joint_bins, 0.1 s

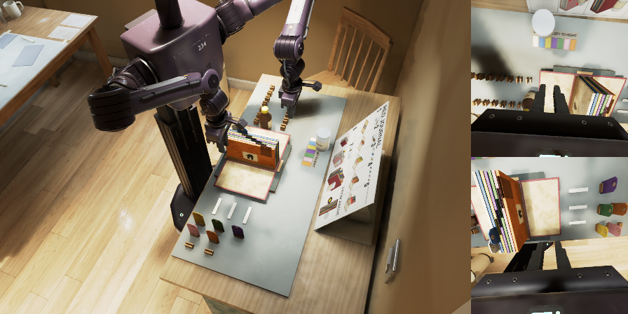R joints 126 32 -113 136 -66 18 -10, 319 -94 239, 0 1 -100, 38 -93 0, 20. L joints 124 49 -127 128 -68 11 6, 379 199 198, 0 0 -100, 38 -93 0, 14. Torso joints 822. Base. Camera 961 -565 1185, -48 39 -79, 72 69 -10

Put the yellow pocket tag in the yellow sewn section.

131 147 118 129 122 124 108 46 128 128 128 128 128 128 128 32 128 128 128 128
